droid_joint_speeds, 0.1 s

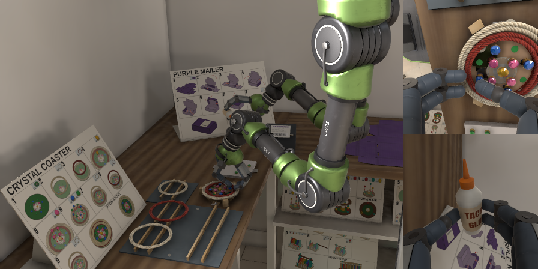R joints 37 2 108 31 -88 -57, 579 -382 932, 90 38 -21, 18 12 98, 26, tips 0 -22 145, 12 21 146, -12 21 146. L joints -38 4 105 -19 -80 -146, 441 -30 810, -11 1 -99, 99 -6 -11, 11, tips 0 14 128, 12 -14 130, -12 -14 130. Torso joints 598. Base. Camera -30 1235 1546, 38 -84 -38, -92 -39 -5

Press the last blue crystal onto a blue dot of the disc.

[0.00, 0.00, 0.00, 0.00, 0.00, 0.00, 0.91, 0.000, 0.000, 0.000, 0.000, 0.000, 0.000, 0.000, 0.000, 0.000, -0.01, 0.01, 0.04, 0.00, -0.06, -0.01, 0.90, 0.000, 0.000, 0.000, 0.000, 0.000, 0.000, 0.000, 0.000, 0.000, -0.001, 0.000, 0.000, 0.00]
